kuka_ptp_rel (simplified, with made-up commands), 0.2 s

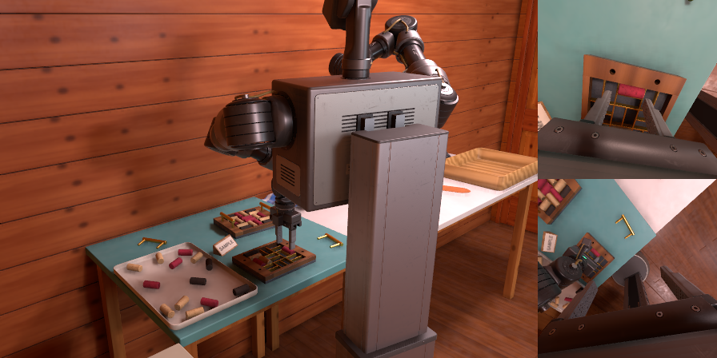R joints 120 26 -113 137 -65 12 -146, 380 -181 352, 0 0 -100, -27 -96 0, 110. L joints 75 -6 -117 80 -62 -10 -79, 437 -16 55, 0 0 -100, -97 -25 0, 55. Torso joints 915. Base. Camera -851 641 766, 86 -40 -32, -43 -90 -1

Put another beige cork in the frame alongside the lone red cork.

L: PTP_REL {A1 0.97, A2 5.58, A3 -0.07, A4 4.14, A5 0.74, A6 -0.94, A7 -0.43}
